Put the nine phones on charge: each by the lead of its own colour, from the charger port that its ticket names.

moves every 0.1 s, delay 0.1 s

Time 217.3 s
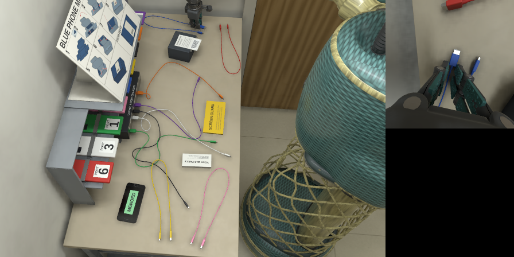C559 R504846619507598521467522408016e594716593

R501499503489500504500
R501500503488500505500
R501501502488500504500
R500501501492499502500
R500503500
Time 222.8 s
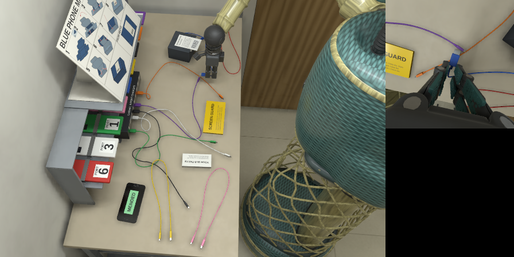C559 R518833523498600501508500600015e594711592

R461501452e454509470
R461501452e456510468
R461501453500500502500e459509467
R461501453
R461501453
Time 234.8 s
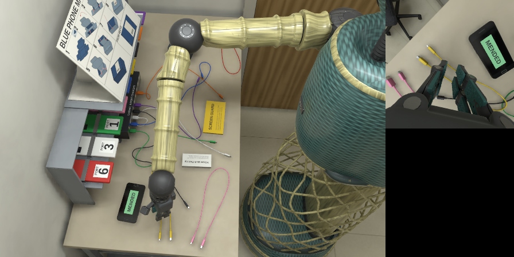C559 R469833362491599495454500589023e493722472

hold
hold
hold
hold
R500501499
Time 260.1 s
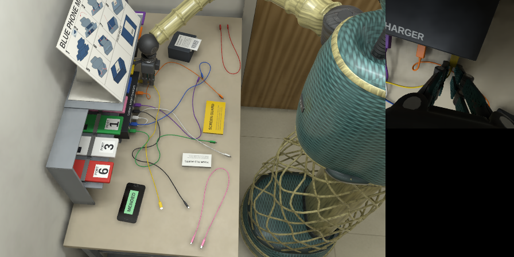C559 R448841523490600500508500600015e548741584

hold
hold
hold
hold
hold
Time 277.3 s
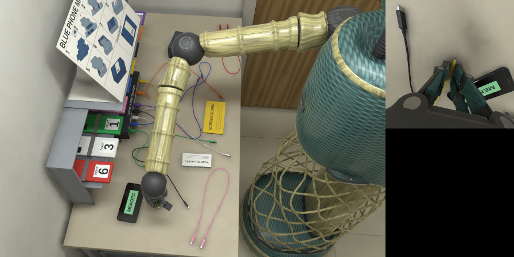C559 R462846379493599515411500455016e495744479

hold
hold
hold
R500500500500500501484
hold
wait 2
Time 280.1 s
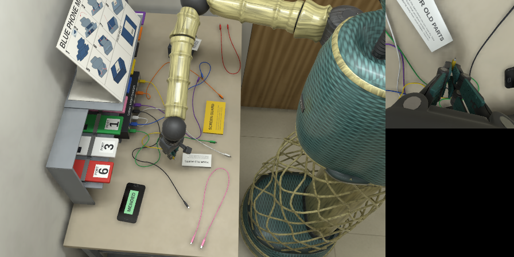C559 R476836427487598512427499432006e502730526

R510500536500495499500e515495532
R509500537500495500500e517494534
R509500537500494500500e518494533
R510500536501494500500e518493531
R510500536501494500500e520494532
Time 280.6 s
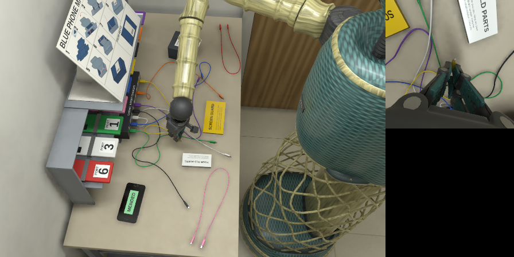C559 R481836447486598511435500424006e511726545

R508499536500494500500e521492531
R509500537500494499500e522494531
R509499536500494499500e524496532
R509500536501494500500e525495530
R510501536501494500500e526495529
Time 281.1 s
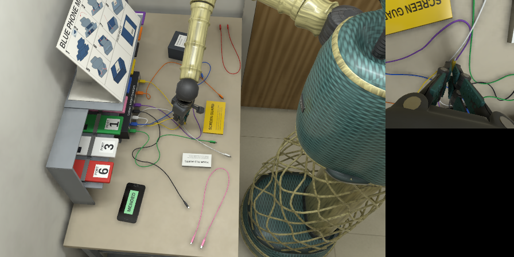C559 R486836468486598510444500417006e523723563

R509499536500494500500e528493529
R509499536500494499500e530496529
R509500537501494500500
R510501537501494500500
R509499536500494500500
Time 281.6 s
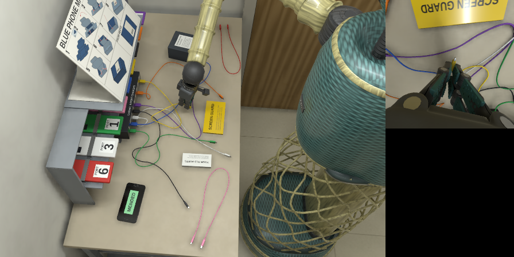C559 R491836488484598508454500411006e539720578

R511500535500495500500e535500525
R513499533500494500500
R518500531501494500500
R521500529501494500500
R525500526500494499500e540502521
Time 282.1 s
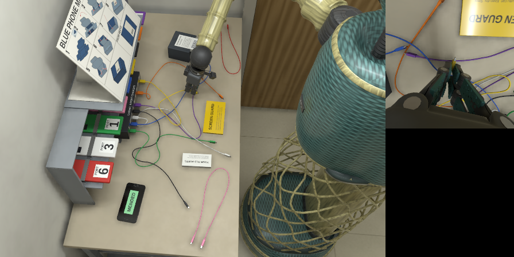C559 R499836506483598507464500407006e558719592

R529500523500494499500e542505520
R531500521501494500500e542506518
R532500518500494500500
R533500512500494500500
R535500507501494500500
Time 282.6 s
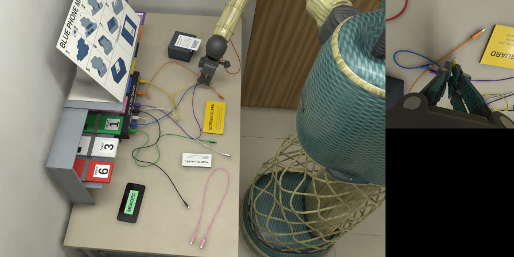C559 R515836518483598504476500403006e582721603

R536500503501495499500
R535502500500495499500
R530505499500495500500
R524508499500496500500
R517511499
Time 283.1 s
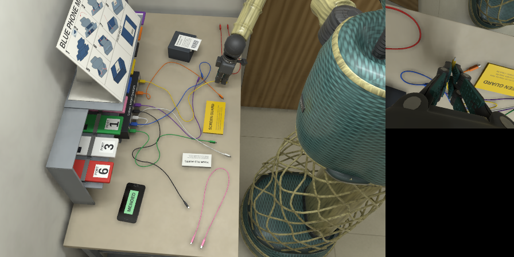C559 R533837520482598503485500401006e600724607

R511514499500498499500
R507514499
R506512500500499500500
R504509500
R503505500
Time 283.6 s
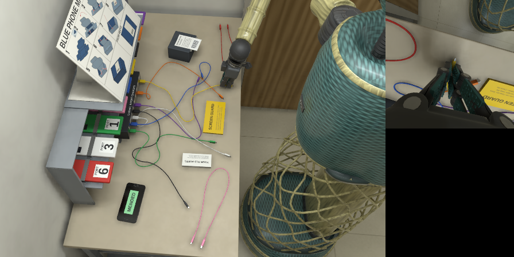C559 R538844520483598503488500401006e601726607

R501502499
hold
hold
hold
hold
R500500500500500500510
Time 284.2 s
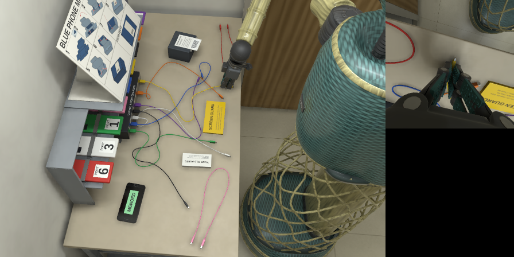C559 R539845519483598502488500401006e600726607

hold
hold
hold
hold
R500499499
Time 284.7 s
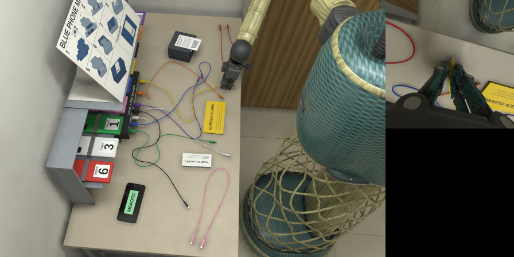C559 R539845520483598502488500401016e600726607

R500498499
R499495500
R499492500500500499540
R500488499499500497540
R500486499499500494540e505498501
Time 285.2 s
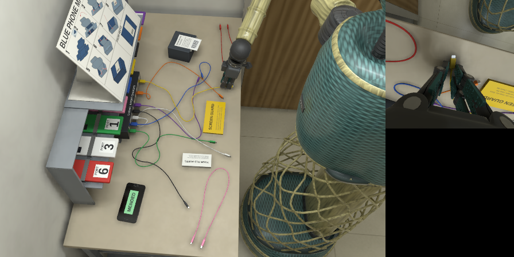C559 R539843520483599502488500401017e601726608

R499487499499500492532e497498499
R499490499499500491500
R498493500499500492500
R498495500499500494500
hold
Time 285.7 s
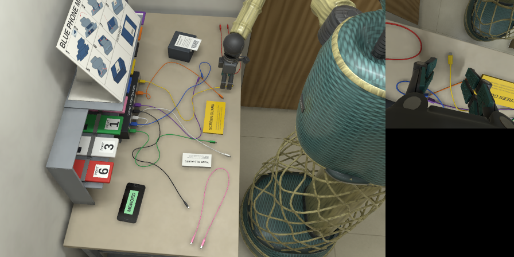C559 R538837520497600500488500401066e600724607

R500499499500500498500
hold
R500500500
hold
hold
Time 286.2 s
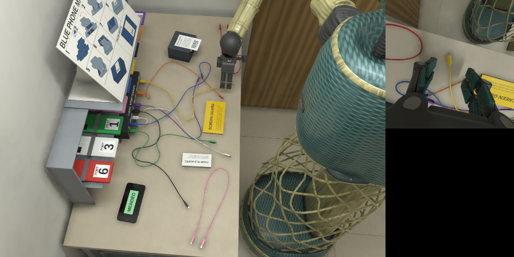C559 R538837520500600500488500401066e599723607

hold
hold
hold
hold
hold
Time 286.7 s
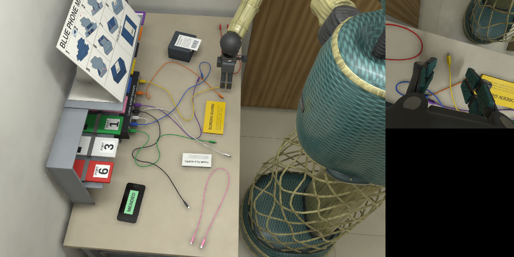C559 R538837520500600500488500401066e599723607

hold
hold
hold
hold
hold
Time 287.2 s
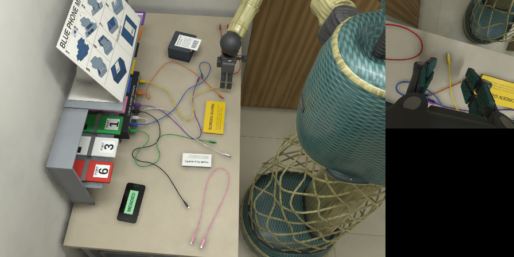C559 R538837520500600500488500401066e599723607

hold
hold
hold
hold
hold
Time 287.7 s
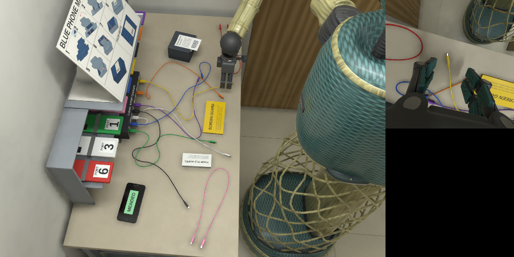C559 R538837520500600500488500401066e599723607

hold
hold
hold
hold
hold
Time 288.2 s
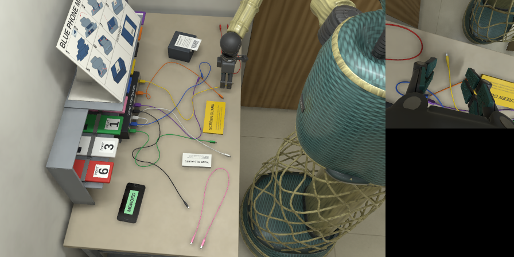C559 R538837520500600500488500401066e599723607

hold
hold
hold
hold
R498499493500501500500
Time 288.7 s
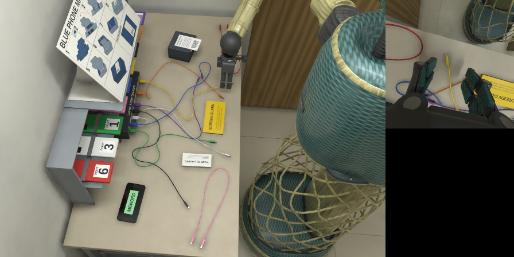C559 R538837520500600500488500401066e599723607

R495499485500502500500
R490498473500504500500
R486498462500507500500e446495485
R483497453500508500500e436497478
R481497447500509500500e429498470
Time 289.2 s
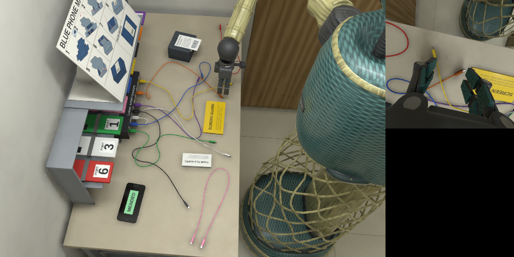C559 R534836509500600500482500402066e582721603

R480497444500510501500e429499465
R480496443500510501500
R481496444499509500500
R481496444499509500500
R481496444499510500500e452512459
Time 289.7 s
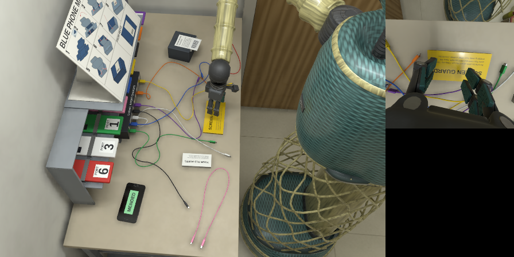C559 R523835479500600500464500407066e545720583

R480497444500510500500e455514458
R480497445500510500500e458511455
R480496444499509501500e461506453
R481497444499509501500e465508453
R482497444499510500500e468508452
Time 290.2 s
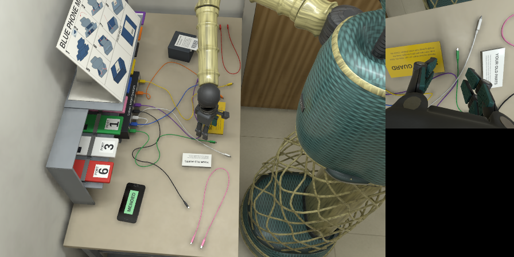C559 R513833449500600500448500415066e519724557

R481496445499510500500e471507450
R481496445500509501500e474508451
R482497444500510501500e477510451
R482497444499510501500e480508451
R481497444499509500500e482506449
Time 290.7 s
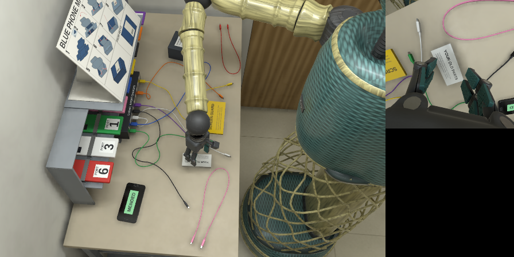C559 R502831418500600501433500426066e503729529

R481497445499509500500e485508449
R482498446500509501500e488509452
R483500450500509501500e490507452
R487506459499507501500e494510462
R490511470499505501500e497512472
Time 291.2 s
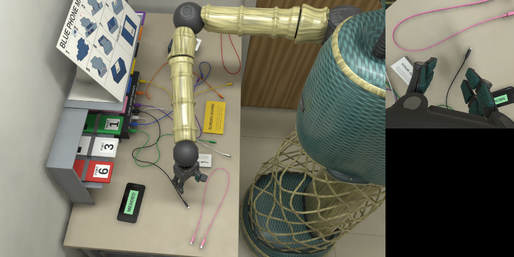C559 R493830388500600501421501439066e495733501

R494513484499503501500
R497513494
R499508499
R500505500500500500500
hold
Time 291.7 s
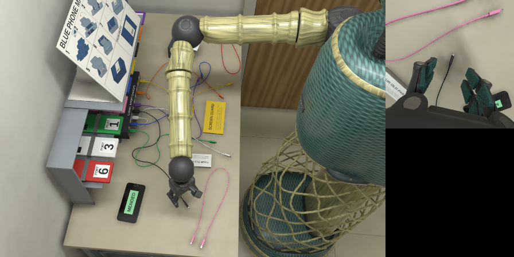C559 R489836379500600500417500443066e495737492

hold
hold
hold
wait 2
R501501500502500501460
R502503499504500503460
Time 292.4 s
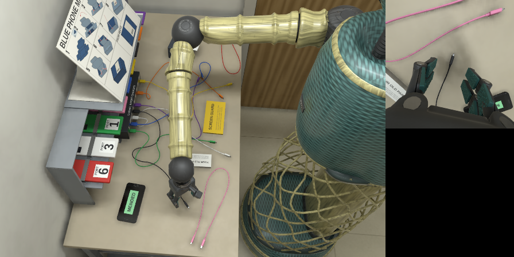C559 R489837379500600500417500444066e495738492

R502506498507500505460e498497481
R502508498509500506472e498497475
R502507498508500505500e499498479
R501504499505501504500e500499485
Re500499493
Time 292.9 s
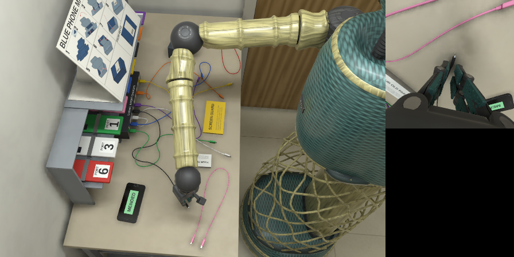C559 R490840378492599512417500444015e494736483

R501501500501500501500
hold
R500499499
hold
hold
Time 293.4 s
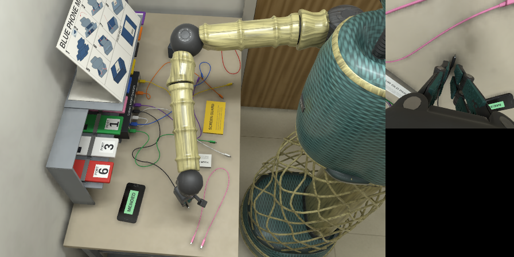C559 R491841378490598515417500444015e494736480

R500501500
R500503500
R500505500
R500505500500500499500
R500505500
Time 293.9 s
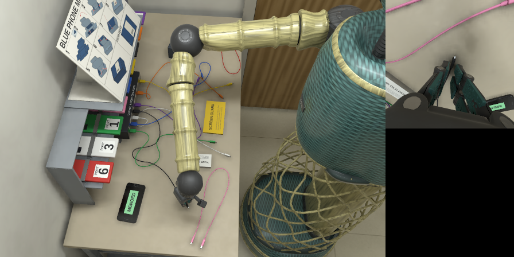C559 R490842378490598515417500444015e494736480

R500504500
R501504500
R501504499
R500504500
R500503500
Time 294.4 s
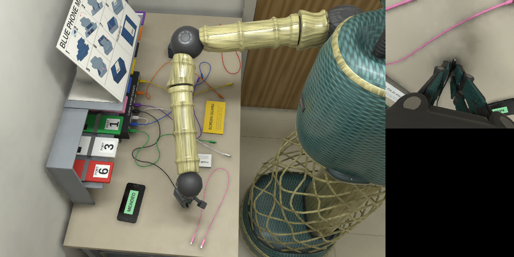C559 R491844378491598515417500444015e494738480

R500503500
R500502500
R500502500
R500502500e500504501
R500500500
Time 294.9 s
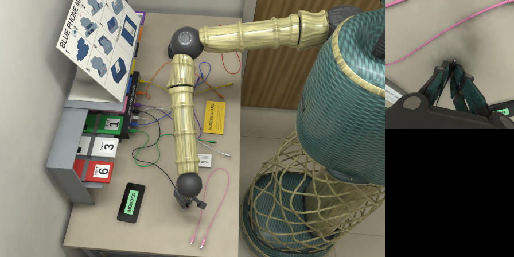C559 R491846378491598514417500444015e494738479

hold
hold
hold
hold
hold
R500500500500499500485
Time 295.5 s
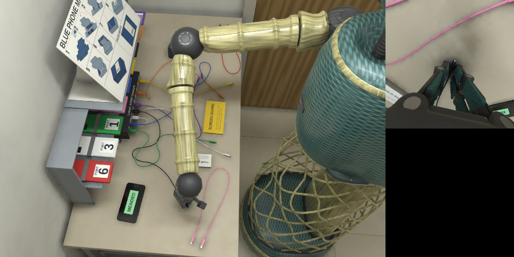C559 R490846378491598515417500444015e494739480

hold
hold
hold
hold
hold
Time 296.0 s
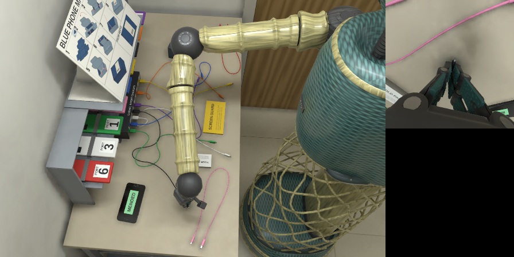C559 R490846378490598514418500443006e494739480

R499498498500501501500
R498496497500502501500
R495494493500504500500
R491492489500506500500
R487493483500509500500
R484495479499512500500
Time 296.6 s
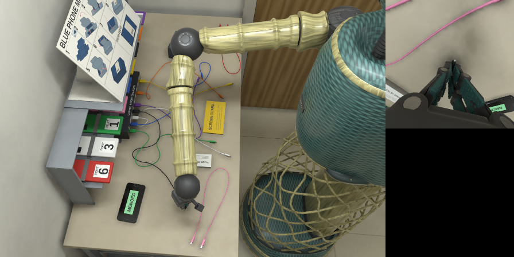C559 R488843375491598515414500448006e494738477

R481497475499514500500e502506477
R480499474500514500500e504511475
R482502476500513500500e504511474
R484505479500511501500e504509477
R488506484500509501500e504510483
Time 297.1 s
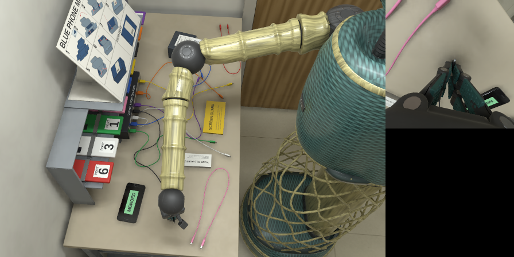C559 R478842362496599517404501471006e495741464

R491505489499506501500e503508488
R495505493499503501500e502505493
R498504496500502501500e501501494
hold
hold
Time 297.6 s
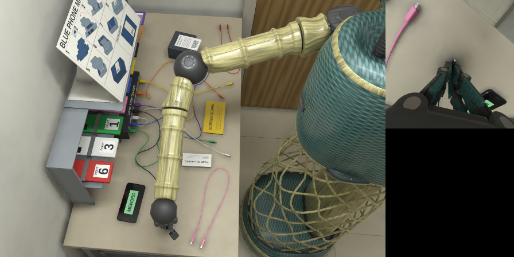C559 R474845357496599517402499481006e497745457

hold
R500500500500500499510
hold
R500500500500500500500
hold
